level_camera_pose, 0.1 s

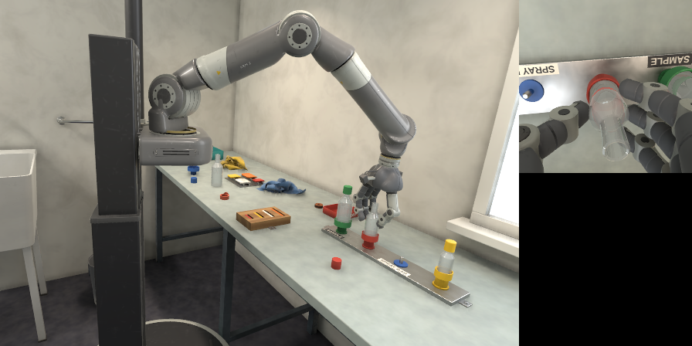R 393 366 957, -5 100 8, -43 -9 90, 38, tips 0 -29 176, 30 23 176, 0 33 179, -30 23 176. Base. Camera 482, 2 25 97, 100 -7 0
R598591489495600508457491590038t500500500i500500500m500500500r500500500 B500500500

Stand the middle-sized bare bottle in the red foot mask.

R598591489495600508457491590042t500498499i500503500m500503500r500503500
